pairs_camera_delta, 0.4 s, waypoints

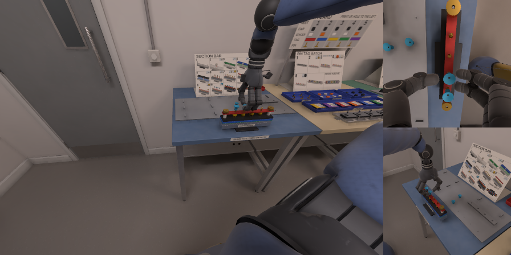R 261 -104 634, 2 79 61, 10 61 -79, 32, tips 0 -28 158, 15 26 160, -15 26 160. Base. Camera 428, 0 -78 -63

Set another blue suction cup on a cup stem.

position x=+20 y=-41 z=+22 rotation rx=+0.2 ry=+2.5 rz=+2.1 grip=+1 thumb thumb_x=+0 thumb_y=+0 thumb_z=+0 index index_x=+0 index_y=+0 index_z=+0 middle middle_x=+0 middle_y=+0 middle_z=+0
